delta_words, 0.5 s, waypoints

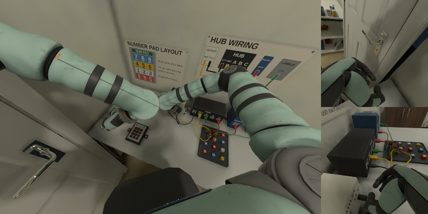R 140 546 429, 15 74 66, 79 30 -53, 5, tips 14 27 90, 15 52 92, 5 37 61. L -192 344 232, -54 54 65, 54 -36 76, 5, tips 14 -27 90, 15 -52 92, 5 -36 62. Base. Head -15 47. Camera 621, 1 78 63, 100 -2 0

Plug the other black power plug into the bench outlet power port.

R left 1 up 11 near 11 ccw 4 tipright 2 open 20t499485501i498515500m500500501 L right 0 open 1t500500500i500500501m500500500 B500500500
